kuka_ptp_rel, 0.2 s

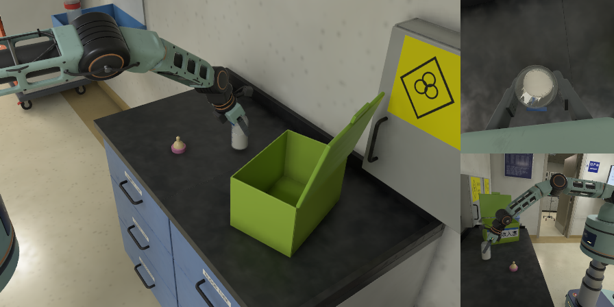R joints 10 82 29 51 127 -27 28, 857 27 70, 48 2 -88, 4 -100 0, 51. Torso joints 261. Camera 157 -929 847, 46 66 -59, 83 -56 0

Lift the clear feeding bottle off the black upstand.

PTP_REL {A1 -0.28, A2 -6.35, A3 -6.47, A4 11.48, A5 -0.59, A6 6.73, A7 7.05}
GRIP(41.1)
